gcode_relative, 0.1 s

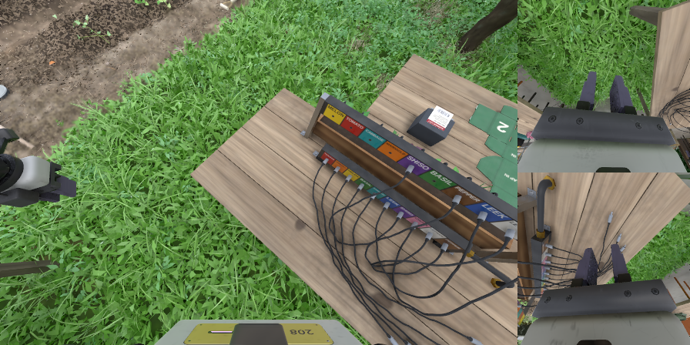R -52 -717 267, 0 0 -100, -100 6 0, 25. L 330 451 334, 0 0 -100, 34 -94 0, 25. Base. Head 0 69. Camera 216 0 742, 36 0 -93, 0 -100 0

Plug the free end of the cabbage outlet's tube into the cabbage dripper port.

T1 G91 G1 X-15.1 Y-12.3 Z-12.4 A0.0 B0.2 C-2.4 S25.2
